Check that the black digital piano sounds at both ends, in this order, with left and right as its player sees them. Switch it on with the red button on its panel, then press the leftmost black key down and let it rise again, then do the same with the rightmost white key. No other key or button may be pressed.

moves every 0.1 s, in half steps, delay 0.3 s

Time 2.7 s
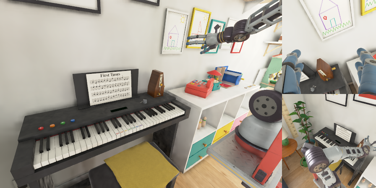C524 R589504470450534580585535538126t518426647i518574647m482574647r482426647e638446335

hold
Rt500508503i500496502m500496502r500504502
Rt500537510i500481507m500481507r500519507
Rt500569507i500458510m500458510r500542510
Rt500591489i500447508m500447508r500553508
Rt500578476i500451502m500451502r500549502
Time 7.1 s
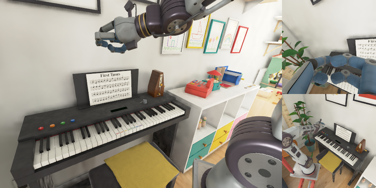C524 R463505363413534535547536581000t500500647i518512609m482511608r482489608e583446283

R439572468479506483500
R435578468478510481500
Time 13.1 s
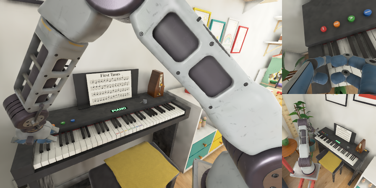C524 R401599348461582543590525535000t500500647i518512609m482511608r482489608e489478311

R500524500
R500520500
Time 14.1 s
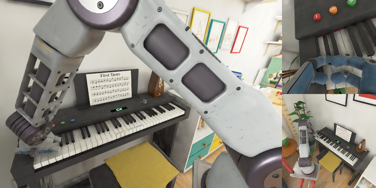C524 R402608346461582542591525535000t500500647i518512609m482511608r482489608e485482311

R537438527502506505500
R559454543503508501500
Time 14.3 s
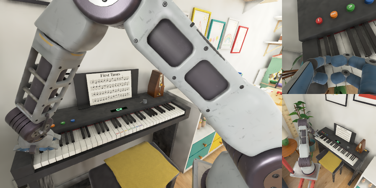C524 R402603346460581543590526535000t500500647i518512609m482511608r482489608e487480310

R577474557501512497500
R585488565500514496500
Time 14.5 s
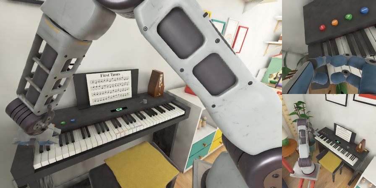C524 R404596347458580543589529534000t500500647i518512609m482511608r482489608e492475310

R587492566502514495500
R589492565503514497500
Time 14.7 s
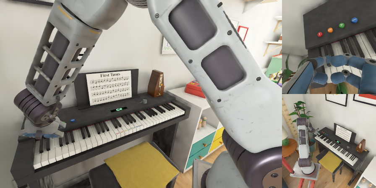C524 R409590351458579545590529532000t500500647i518512609m482511608r482489608e497470311

R589492565501514497500
R590494562501516497500
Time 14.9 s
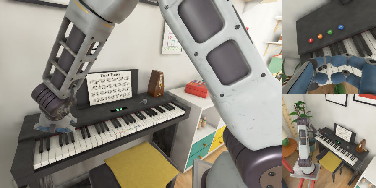C524 R420589360462579548592528527000t500500647i518512609m482511608r482489608e504466315

R590494562503516497500
R590496562503516497500
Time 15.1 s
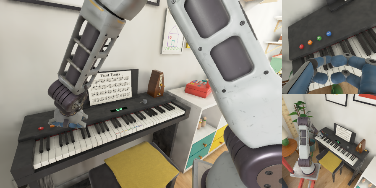C524 R430588367465579550594527523000t500500647i518512609m482511608r482489608e508463318

R590496562502516499500
R591496560502518499500
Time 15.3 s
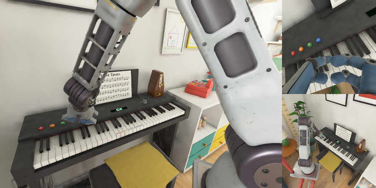C524 R437587372468579551595526519000t500500647i518512609m482511608r482489608e510462319

R593496559502518499500
R595498558502518499500
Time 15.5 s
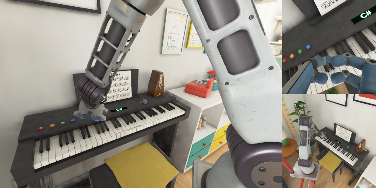C524 R449587380472579554596525512000t500500647i518512609m482511608r482489608e517459323

R595500558502518499500
R594500556502520499500
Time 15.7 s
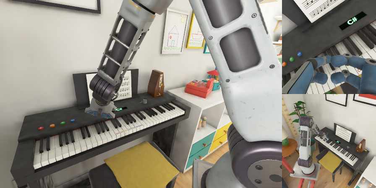C524 R456586384475579556596525508000t500500647i518512609m482511608r482489608e519458324

R594500556502520499500
R595500553503520501500
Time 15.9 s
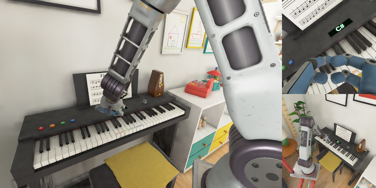C524 R469586392479579558597525500000t500500647i518512609m482511608r482489608e525457327

R597504553503520501500
R598504552503522501500
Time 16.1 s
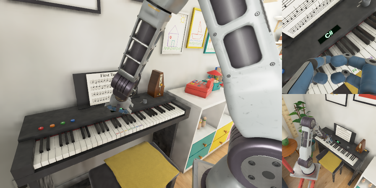C524 R476586396482579559597525495000t500500647i518512609m482511608r482489608e527456329

R598504550500522500500
R597504548501522502500
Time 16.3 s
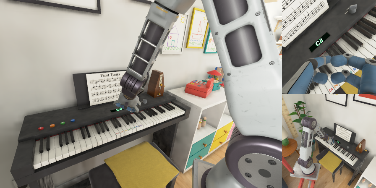C524 R489586403487578561596526487000t500500647i518512609m482511608r482489608e532455332

R599506547503522501500
R600508546503522501500
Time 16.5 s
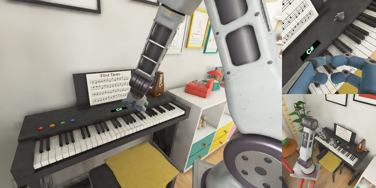C524 R496586407490578562595527482000t500500647i518512609m482511608r482489608e534455334

R601508544501522502500
R602510541501522502500
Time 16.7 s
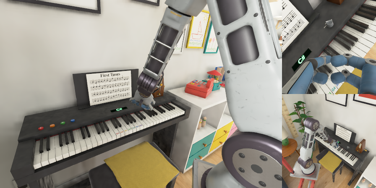C524 R509587414495577563592528473000t500500647i518512609m482511608r482489608e539455338

R602512539501524502500
R602514539503524501500
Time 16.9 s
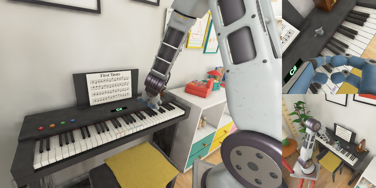C524 R520588418500577564590528466000t500500647i518512609m482511608r482489608e543455341

R602512539503522501500
R602512539503522501500
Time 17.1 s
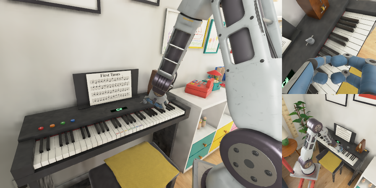C524 R531589423504577564586529459000t500500647i518512609m482511608r482489608e547456344

R601512537501522502500
R595512536503522501500
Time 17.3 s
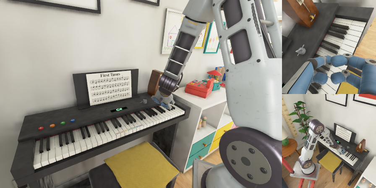C524 R541590427509577564582530452000t500500647i518512609m482511608r482489608e551457348

R585510532503518501500
R561508523502514499500
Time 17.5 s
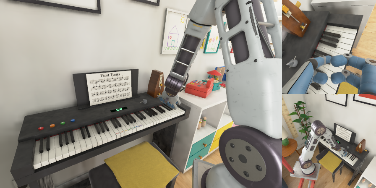C524 R552591431513576563578531446000t500500647i518512609m482511608r482489608e555459351

R538504516502508499500
R518502505502504499500
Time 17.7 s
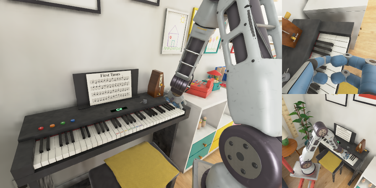C524 R562592434517576563574532441000t500500647i518512609m482511608r482489608e559460354

hold
R500500500
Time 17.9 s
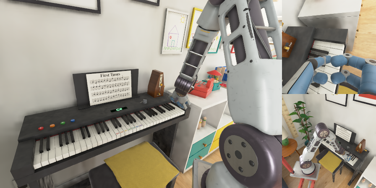C524 R567593436519576562572532438000t500500647i518512609m482511608r482489608e560461355

hold
R501502502
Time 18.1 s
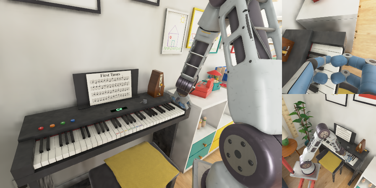C524 R569593437520575562571533437000t500500647i518512609m482511608r482489608e561461356

R509506505
R518514511
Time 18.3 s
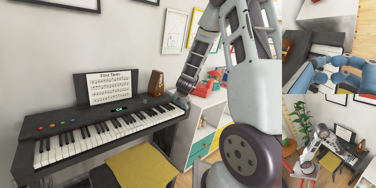C524 R569593437521575562571533437000t500500647i518512609m482511608r482489608e561461356

R530524522
R537534527
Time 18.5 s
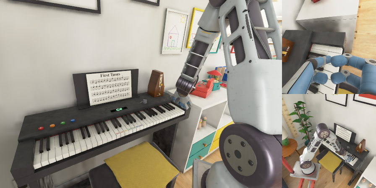C524 R569593437521575562571533437000t500500647i518512609m482511608r482489608e561461356

R533540524
R524540518
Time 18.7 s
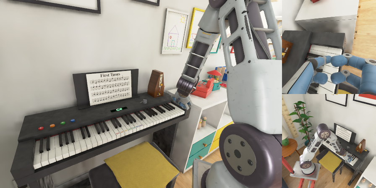C524 R572595438521575562571533437000t500500647i518512609m482511608r482489608e563463359

R512538508
R505534502
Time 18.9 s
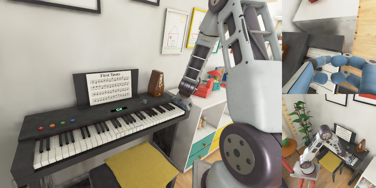C524 R576599441521575562571533437000t500500647i518512609m482511608r482489608e565467364

R500530500
R500526500
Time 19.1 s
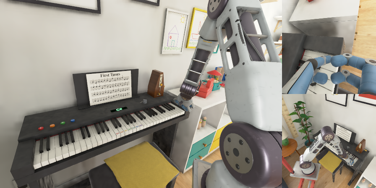C524 R578603443521575562571533437000t500500647i518512609m482511608r482489608e566470367

R500524500
R500520500
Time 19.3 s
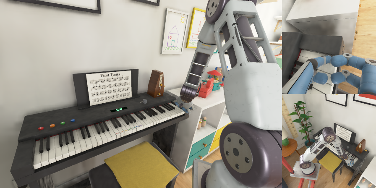C524 R578607443521575562571533437000t500500647i518512609m482511608r482489608e566472370

R500512500
hold
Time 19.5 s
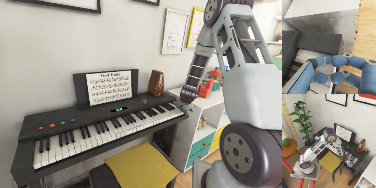C524 R578609443521575562571533437000t500500647i518512609m482511608r482489608e566474372

hold
R500494500
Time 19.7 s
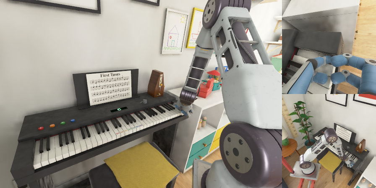C524 R578611443521575563571533437000t500500647i518512609m482511608r482489608e566474373

R500480500
R500456500
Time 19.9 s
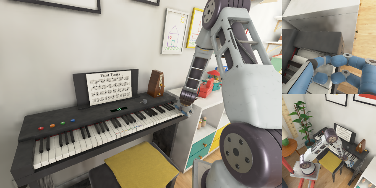C524 R578611443521575563571533437000t501500647i518512609m482511608r482489608e566474373

R501438497t499500500
R504424494
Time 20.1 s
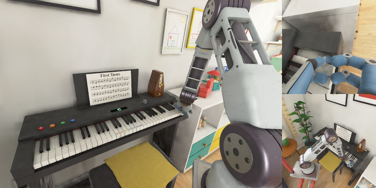C524 R578610443521575562571533437000t500500647i518512609m482511608r482489608e566473371

R508420488
R516414477
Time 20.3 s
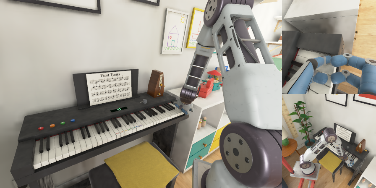C524 R578607443521575562571533437000t500500647i518512609m482511608r482489608e566471369

R521412469t501500500
R523416463
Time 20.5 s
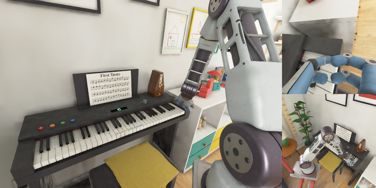C524 R578599443521575563571533437000t500500647i518512609m482511608r482489608e566466363

R523428463
R518446472
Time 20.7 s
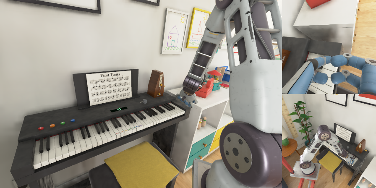C524 R580588439521575563571533437000t499500647i518512609m482511608r482489608e567457350

R511468482
R506486493
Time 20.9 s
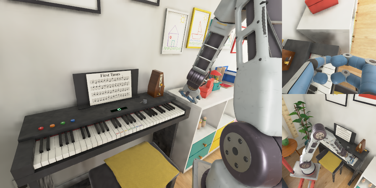C524 R583579436521575563571533437000t500500647i518512609m482511608r482489608e568453341

hold
hold
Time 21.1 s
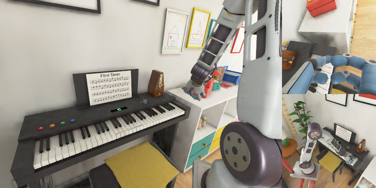C524 R584575433520575563571533437000t500500647i518512609m482511608r482489608e569451338

hold
Rt501496502i500500504m500501504r500499504
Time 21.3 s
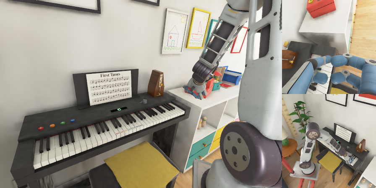C524 R585573432521575562571533437000t500500647i518512609m482511608r482489608e569451336

Rt505479506i500509521m500509521r500491521
Rt510455507i500533537m500533537r500467537
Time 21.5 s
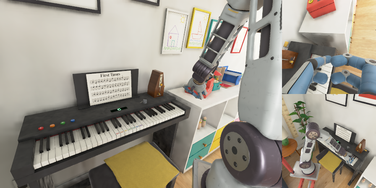C524 R585573432521575562571533437000t500500647i518512609m482511608r482489608e569451336

Rt514439500i500550533m500550534r500450534
Rt512453496i500552517m500553517r500448517
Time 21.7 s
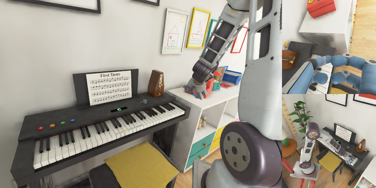C524 R585573432521575562571533437000t501498648i518512611m482512610r482488611e569451336

Rt508468493m500534503r500466503
Rt504486495i500516498m500516498r500484498
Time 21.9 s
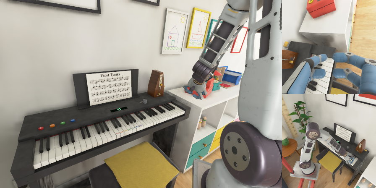C524 R585573432521575562571533437045t507469654i518530638m482529638r482471638e569451336

Rt502493497
hold
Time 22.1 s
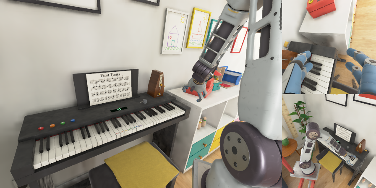C524 R585573432521575562571533437101t514440652i518558648m482558648r482442648e569451336

hold
hold
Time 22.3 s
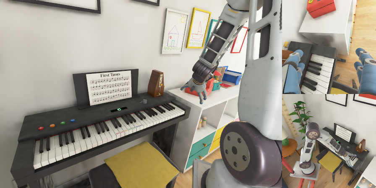C524 R585573432521575562571533437126t518427647i518573647m482573647r482427647e569451336

hold
hold
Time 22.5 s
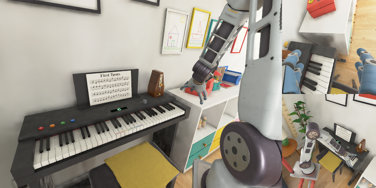C524 R585573432521575562571533437126t518426647i518573647m482574647r482426647e569451336

hold
hold
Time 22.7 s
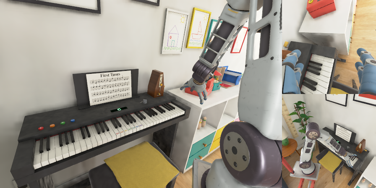C524 R585573432521575562571533437126t518426646i518574647m482574647r482426647e569451336

hold
hold
